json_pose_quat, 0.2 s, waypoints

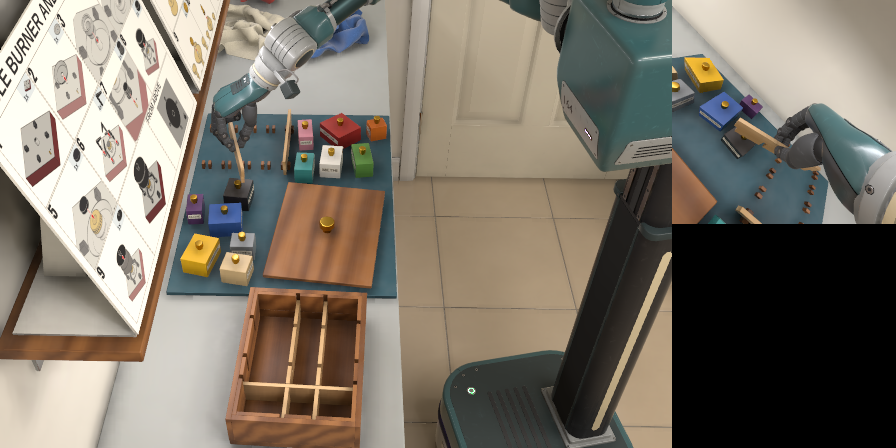R 617 -300 113, 6 0 -100, 100 4 6, 0, tips 15 39 124, 24 54 125, 8 54 126, -9 40 59, -20 37 57. Base. Camera 647 893 1043, -13 -70 -70, -98 19 0
{"arm": {"position": [0.617, -0.300, 0.113], "rotation": [0.023, 0.694, 0.720, 0.022], "gripper": 0.000, "thumb": [0.015, 0.039, 0.124], "index": [0.024, 0.054, 0.125], "middle": [0.008, 0.054, 0.126], "ring": [-0.009, 0.040, 0.059], "little": [-0.020, 0.037, 0.057]}, "base": [0.000, 0.000, 0.000]}

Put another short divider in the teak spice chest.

{"arm": {"position": [0.609, -0.239, 0.114], "rotation": [0.019, 0.637, 0.771, 0.022], "thumb": [0.018, 0.064, 0.113], "index": [0.021, 0.043, 0.120], "middle": [0.005, 0.041, 0.119], "ring": [-0.009, 0.040, 0.058], "little": [-0.019, 0.037, 0.058]}}
